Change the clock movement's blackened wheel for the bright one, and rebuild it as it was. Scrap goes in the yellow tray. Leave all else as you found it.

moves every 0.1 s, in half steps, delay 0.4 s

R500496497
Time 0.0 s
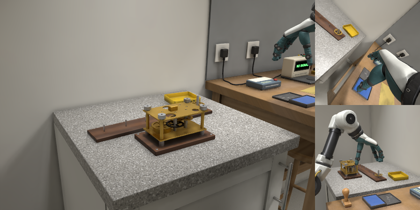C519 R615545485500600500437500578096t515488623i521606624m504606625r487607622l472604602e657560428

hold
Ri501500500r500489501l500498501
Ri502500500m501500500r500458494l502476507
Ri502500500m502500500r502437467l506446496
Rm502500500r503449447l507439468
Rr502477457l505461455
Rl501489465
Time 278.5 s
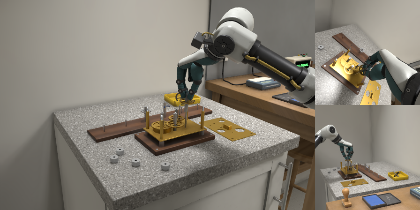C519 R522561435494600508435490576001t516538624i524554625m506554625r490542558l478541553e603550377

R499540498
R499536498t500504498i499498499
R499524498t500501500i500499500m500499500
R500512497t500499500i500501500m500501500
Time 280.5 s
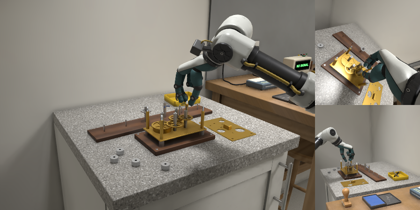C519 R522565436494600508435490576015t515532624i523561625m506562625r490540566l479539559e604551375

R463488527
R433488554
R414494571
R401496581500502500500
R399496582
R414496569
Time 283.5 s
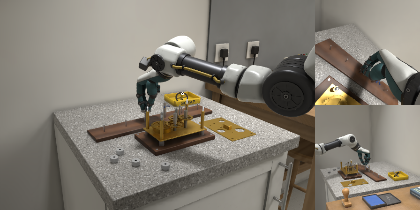C519 R493578460494600507436491576000t515539624i524555626m506553625r490540562l479539556e566539379

R502432499
R505416496
R510404493500498500500
R528406487500494500500
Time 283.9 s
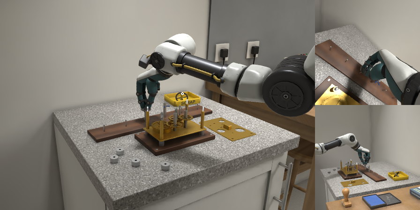C519 R493574460494600507436490576000t514540624i524555626m506553625r490540559l479540554e566539380

R555420474500490500500
R584446463500484500500
R603472454498480501500
R603490454497480500500
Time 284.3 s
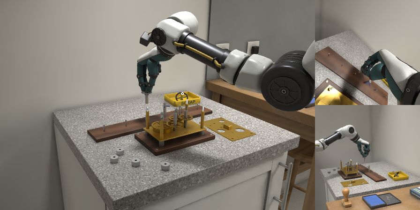C519 R495558459493599508435490575000t514540624i524554625m506553625r490541559l479541553e567537383

R587498460499482498500
R557498470499488498500t502506498r500501499l500500499
hold
hold
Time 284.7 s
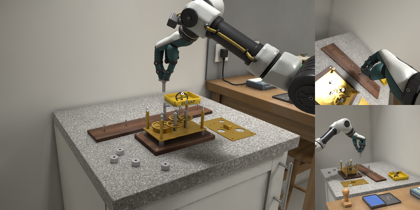C519 R512551452492599507427490568000t514540624i524554625m506553625r490541559l479541553e591541388

R498498497
hold
R502498496
R511500484
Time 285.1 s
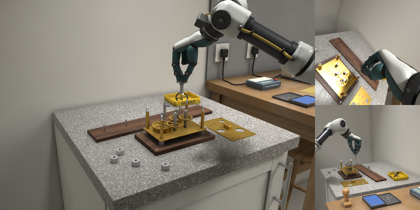C519 R520551448493600506424490564000t514539624i524554625m506552625r490542558l478541553e603539391

R517504470
R520510463
R517518465
R511526477
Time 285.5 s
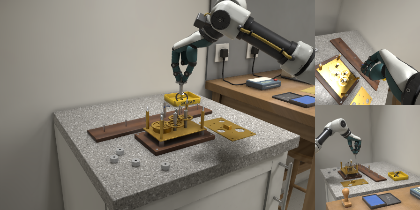C519 R520552448493600506424491564000t515539624i524554625m506552625r490542558l478541553e604539390

R504530489
R500528497
R499522498
R499512498
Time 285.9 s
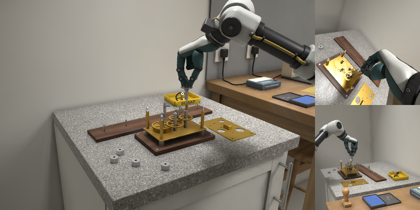C519 R524555442493600506424490564000t515539624i524554625m506552625r490542558l478541553e611540388

hold
hold
hold
R499512498
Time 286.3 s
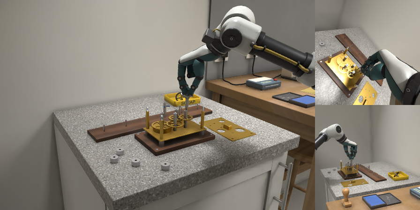C519 R524560442493600506424491564000t515539624i524554625m506552625r490542558l478541553e611542386

R499526498t503506498i498494498m501499499
R500540497
R500542497
R500540497
R499538498t501505499i499496499
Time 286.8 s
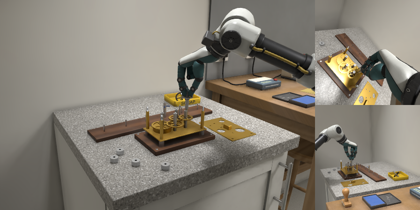C519 R524563442493600506424491564000t515539624i524554626m506552625r490542558l478541553e611543385

R499524498t500502500i500498500m500499500
R500512497t500499500i500501500m500501500
Rt500497500i500503500m500503500
R500498497t500495500i500505500m500506500
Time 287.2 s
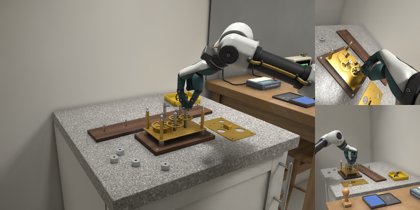C519 R524571442493600506424491564000t516539624i524555626m507553625r490542558l478541553e611546381

R499498498t500492500i500507499m500509500r500500502l500500502
Rt500495500i499506498m500509500
Ri499502499m500504500r500499506l500499505
hold
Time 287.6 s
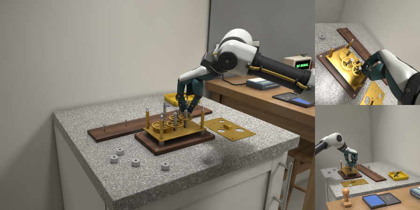C519 R524573442493600506424491564006t515537624i525558626m507555625r490542558l478541553e611546381

R500494497m500498500r500499505l501499504
R500480497r500500502
R500464497r500500502
R499454498
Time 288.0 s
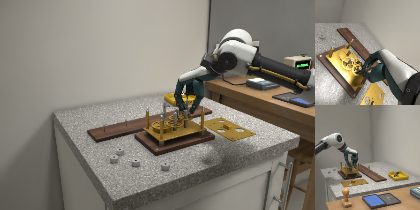C519 R524573442493600506424491564016t515532624i524563625m507563625r490541563l478540557e611546381

R499456498
R499468498
hold
hold
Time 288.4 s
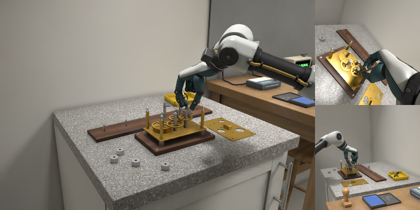C519 R524568442493600506424491564016t515532624i524562625m507561625r490541566l479539559e611545383

hold
R492494513500504500500
R481490531500510500500
R465492561500518500500
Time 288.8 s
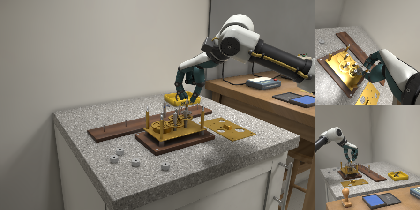C519 R524564442493600506424491564016t515532624i524562625m507561625r490541566l479539559e611543384

R452494580501524502500
R445498593501528502500
R445498593502528499500
R455496578502524499500
R467494557502518499500
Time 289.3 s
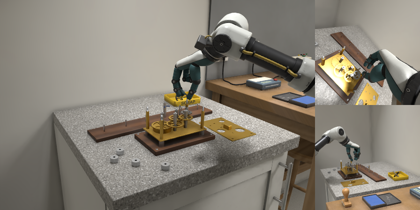C519 R520563450493600506429491570016t515532624i524562625m507561625r490541566l479539559e598544385

R485496531503512500500
R496496511
R502496499
hold
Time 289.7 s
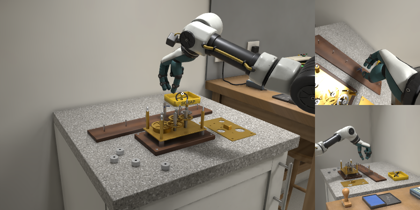C519 R510564467494600507442491581015t515532624i524562625m507561625r490541566l479539559e579538387

hold
R500518497
R500540497
R502556496
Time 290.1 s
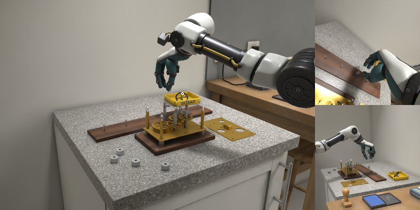C519 R508563470494600508445490583015t515532624i524562625m507561625r490541566l479539559e577537388

R501554494t500504500i500496500m500496500
R502546496
R502534496t500504500i500496500m500496500
R500518497t500504500i500496500m500496500
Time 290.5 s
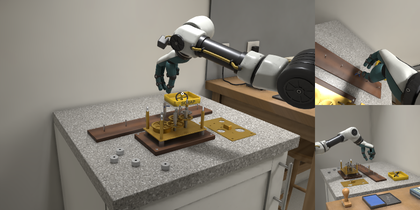C519 R508569470495600508445490583015t515532624i524562625m507561625r490541566l479539559e577539386

Rt499504500i500496500m500496500
Rt499504500i500496500m500496500
Rt500499500i500495500m500501500
Rt500504498i499499499m499499499
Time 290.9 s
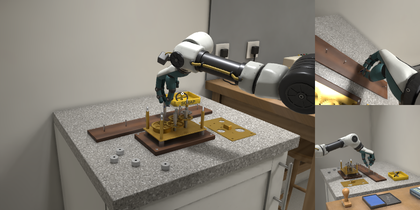C519 R509578469495600508445490583007t516536624i524558625m507557625r490541566l479539559e577540384

Rt501507498i499499499m499497499r500500497l500500498
Ri499500499m500497499
Rt501504499r500500497l500500497
Rt500503499i499497499r500500497
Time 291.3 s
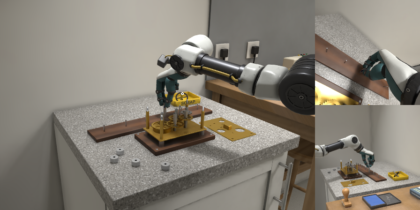C519 R508578469494600508445490583004t515537625i524554626m507555625r490541566l479539559e577540384

Rl501501498
R502492496r500501498
R500480497l500501499
R502466499r500501499
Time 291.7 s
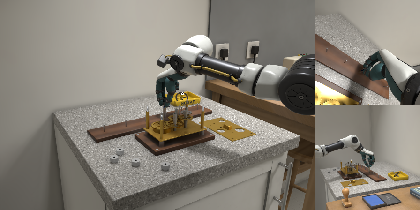C519 R508578469495600508445490583002t516539624i524556625m507554625r490540563l479539557e577540384

R502448499t500505498i500498499l500500499
R502436496r500500499
R502422496
R503412490500498500500
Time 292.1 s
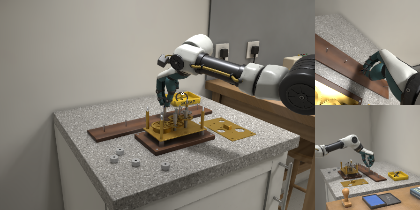C519 R508576469495600508445490583002t515538624i523555625m507554625r490541561l479540555e577540385

R508410474500492500500i499497499
R519422451500488500500r500501499
R531448427500482500500l500501499
R536470411500478500500t500505499
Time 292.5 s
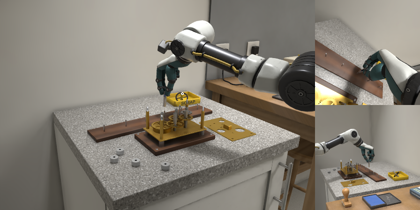C519 R509565469494600508445490583002t515539624i524556625m507554625r490541560l479540554e577538387

R534488415499478498500
R526494434499484498500
R513498460497490500500
hold
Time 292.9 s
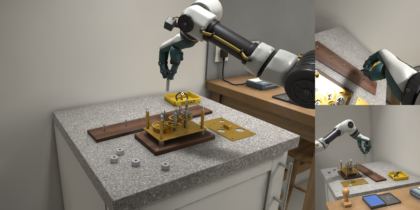C519 R512552460494599508438490578002t515538624i524555625m507554625r490542559l478541553e588540388

hold
hold
hold
R509504486
